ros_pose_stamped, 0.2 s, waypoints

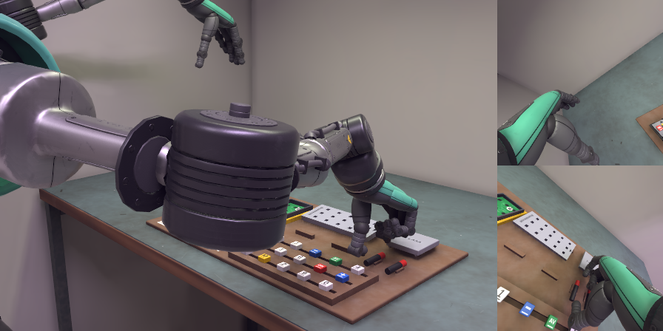R 568 -369 29, 2 0 -100, 100 -3 2, 31, tips 15 15 108, 16 79 108, 6 43 74, -10 40 66, -21 39 59. L 701 126 280, 0 0 -100, -100 0 0, 96, tips 15 12 123, 21 -106 124, 4 -106 125, -13 -107 122, -28 -104 102. Base. Camera -118 -800 378, 67 69 -26, 71 -70 -1
right_pose: {position: {x: 0.5679, y: -0.3694, z: 0.0288}, orientation: {x: 0.718, y: 0.696, z: 0.008, w: 0.007}}
right_gripper: {position: 0.0315}
right_thumb: {thumb_x: 0.0153, thumb_y: 0.0147, thumb_z: 0.1077}
right_index: {index_x: 0.0157, index_y: 0.0790, index_z: 0.1083}
right_middle: {middle_x: 0.0063, middle_y: 0.0433, middle_z: 0.0744}
right_ring: {ring_x: -0.0100, ring_y: 0.0404, ring_z: 0.0658}
right_little: {little_x: -0.0214, little_y: 0.0391, little_z: 0.0595}
left_pose: {position: {x: 0.7009, y: 0.1256, z: 0.2803}, orientation: {x: 0.707, y: -0.707, z: 0.000, w: 0.000}}
left_gripper: {position: 0.0960}
left_thumb: {thumb_x: 0.0151, thumb_y: 0.0120, thumb_z: 0.1231}
left_index: {index_x: 0.0211, index_y: -0.1057, index_z: 0.1242}
left_middle: {middle_x: 0.0040, middle_y: -0.1063, middle_z: 0.1253}
left_ring: {ring_x: -0.0125, ring_y: -0.1069, ring_z: 0.1216}
left_little: {little_x: -0.0281, little_y: -0.1045, little_z: 0.1022}
base: {forward: 0.0000, left: 0.0000, turn_left: 0.000}

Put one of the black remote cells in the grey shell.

right_pose: {position: {x: 0.5681, y: -0.3684, z: 0.0183}, orientation: {x: 0.718, y: 0.696, z: 0.009, w: 0.007}}
right_thumb: {thumb_x: 0.0156, thumb_y: 0.0144, thumb_z: 0.1077}
right_index: {index_x: 0.0155, index_y: 0.0791, index_z: 0.1082}
right_middle: {middle_x: 0.0064, middle_y: 0.0433, middle_z: 0.0737}
right_ring: {ring_x: -0.0101, ring_y: 0.0404, ring_z: 0.0660}
right_little: {little_x: -0.0211, little_y: 0.0392, little_z: 0.0586}
left_pose: {position: {x: 0.7009, y: 0.1258, z: 0.2802}, orientation: {x: 0.707, y: -0.707, z: 0.000, w: 0.000}}
